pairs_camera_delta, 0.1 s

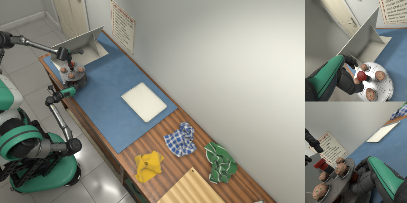R -565 -142 1464, -3 -71 70, 99 7 11, 30, tips 15 16 124, 15 77 126, 6 44 74, -10 40 66, -21 39 59. L -555 -268 1374, -14 47 87, 33 85 -41, 56, tips 15 -12 124, 24 -82 126, 6 -83 125, -10 -40 66, -21 -39 60. Base. Camera 1354, 13 -51 -85

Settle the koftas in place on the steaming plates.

R: position x=+0 y=-5 z=+3 thumb thumb_x=+0 thumb_y=+0 thumb_z=+0 index index_x=+0 index_y=+0 index_z=+0 middle middle_x=+0 middle_y=+0 middle_z=-1 ring ring_x=+0 ring_y=+0 ring_z=+0 little little_x=+0 little_y=+0 little_z=-1 | L: position x=+0 y=+0 z=+0 thumb thumb_x=+0 thumb_y=+0 thumb_z=+0 middle middle_x=+0 middle_y=+0 middle_z=+0 ring ring_x=+0 ring_y=+0 ring_z=+0 little little_x=+0 little_y=+0 little_z=+0 | base forward=+0 left=+0 turn_left=+0.0
